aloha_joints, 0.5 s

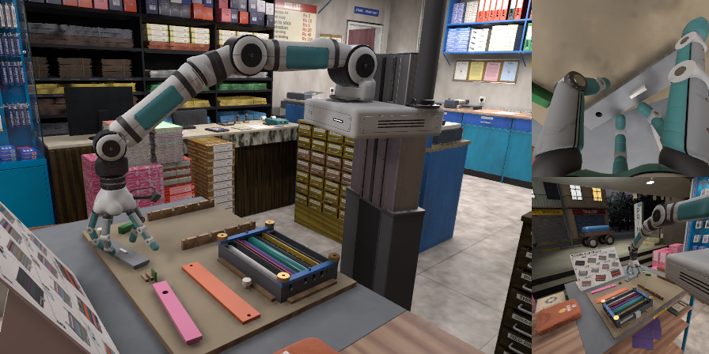R joints -8 81 47 0 53 -23, 754 102 43, 0 0 -100, 85 52 0, 59, tips 0 -38 146, 109 -35 132, 22 30 147, -22 30 147, -113 -36 129. Torso joints 886. Base. Camera 689 1080 485, -30 -91 -27, -95 31 2
[-0.144, 1.410, 0.813, 0.004, 0.920, -0.404, 0.37, 0.000, -0.038, 0.146, 0.109, -0.035, 0.132, 0.022, 0.030, 0.147, -0.022, 0.030, 0.147, -0.113, -0.036, 0.129, 0.886, 0.000, 0.000, 0.000]

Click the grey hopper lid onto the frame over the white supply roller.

[-0.158, 1.465, 0.742, -0.005, 0.927, -0.402, 0.37, 0.000, -0.038, 0.146, 0.114, -0.037, 0.128, 0.021, 0.030, 0.147, -0.022, 0.030, 0.147, -0.113, -0.036, 0.129, 0.886, 0.000, 0.000, 0.000]
